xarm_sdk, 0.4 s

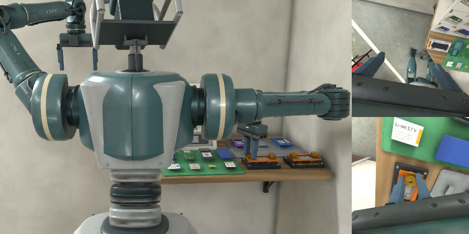R 321 -393 896, 0 0 -100, 87 50 0, 25. L 408 240 1206, 0 0 -100, 0 -100 0, 110. Base. Camera -809 -69 1312, 97 -4 -23, -4 -100 1
right.set_servo_cartesian([320.7, -393.3, 895.9, -180.0, 0.2, 119.7])
right.set_gripper_position(194)
left.set_servo_cartesian([408.3, 239.7, 1206.4, 180.0, 0.0, 0.0])
left.set_gripper_position(850)
base.move(0.0, 0.0, 0.0)

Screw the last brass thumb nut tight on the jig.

right.set_servo_cartesian([321.6, -393.4, 895.9, -180.1, 0.3, 101.7])
right.set_gripper_position(121)
left.set_servo_cartesian([408.6, 239.8, 1206.3, 180.0, 0.0, 0.0])
base.move(0.0, 0.1, 0.0)
